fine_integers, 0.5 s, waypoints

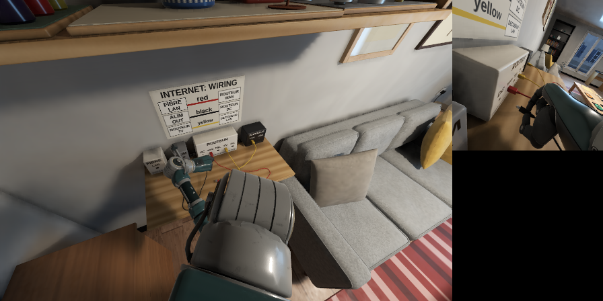R 296 -521 35, -1 -40 -92, -79 -56 25, 1, tips 19 34 106, 18 56 108, 7 46 62, -10 43 56, -22 42 51. Base. Head -75 48. Camera 72 -80 690, 17 -65 -74, -97 -26 0
29624,-52111,3481,24749,-12115,2453,135,1873,3447,10584,1850,5600,10824,669,4563,6212,-1004,4331,5550,-2193,4232,5084,0,0,0,-13092,8365

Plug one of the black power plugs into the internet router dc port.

31274,-54783,3501,25887,-10694,2190,0,1896,3866,10370,1976,4974,10442,670,4571,6215,-1037,4276,5555,-2140,4190,5112,0,-3,-2,-13087,8365
